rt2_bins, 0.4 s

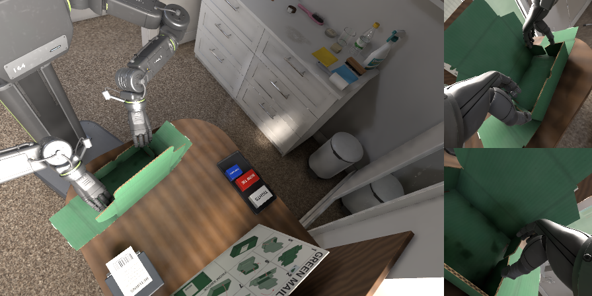R 490 -172 77, 5 0 -100, 100 -7 5, 69, tips 12 -1 104, 18 80 105, 4 81 105, -11 81 102, -23 80 90. L 450 32 116, -3 0 -100, -80 60 3, 42, tips 13 -11 104, 17 -66 105, 4 -64 105, -10 -64 102, -23 -67 92. Base. Camera 797 -266 888, -11 51 -86, 82 54 22

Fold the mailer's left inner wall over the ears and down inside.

0 128 128 128 128 128 128 15 128 127 128 128 128 128 128 128 128 128 128 128 128 128 128 137 159 135 113 110 74 121 128 127 128 128 128 128 128 128 128 128 127 128 128 128 128 128 128 128
